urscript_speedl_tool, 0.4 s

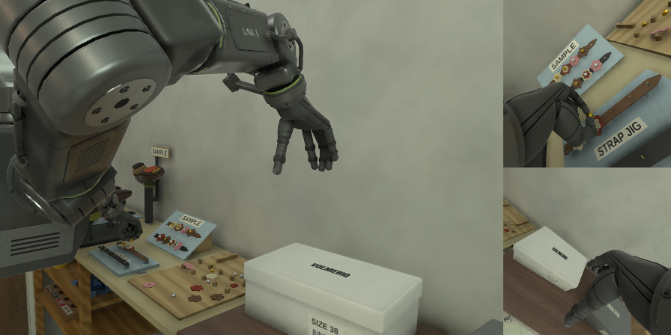R 78 75 614, 0 100 0, 73 0 68, 81, tips 13 -10 103, 18 89 104, 3 90 105, -11 90 102, -24 88 86. L -412 437 1292, 0 100 0, -74 0 -67, 2, tips 15 -28 90, 15 -47 92, 5 -37 53, -9 -36 47, -18 -35 43. Base. Camera 494, 0 13 99, 100 -2 0

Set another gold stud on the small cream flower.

speedl(in_tool([0.001, 0.000, 0.000, 0.00, 0.00, 0.00]), a=5) # right
rq_move(0) # right
set_thumb([0.000, 0.000, 0.000]) # right
set_index([0.000, 0.000, 0.000]) # right
set_middle([0.000, 0.000, 0.000]) # right
set_ring([0.000, 0.000, 0.000]) # right
set_little([0.000, 0.000, 0.000]) # right
speedl(in_tool([-0.012, 0.003, 0.007, 0.00, 0.00, 0.00]), a=5) # left
rq_move(255) # left
set_thumb([0.000, 0.000, 0.000]) # left
set_index([0.000, 0.000, 0.000]) # left
set_middle([0.000, 0.000, 0.000]) # left
set_ring([0.000, 0.000, 0.000]) # left
set_little([0.000, 0.000, 0.000]) # left
set_base([0.000, 0.000, 0.000])
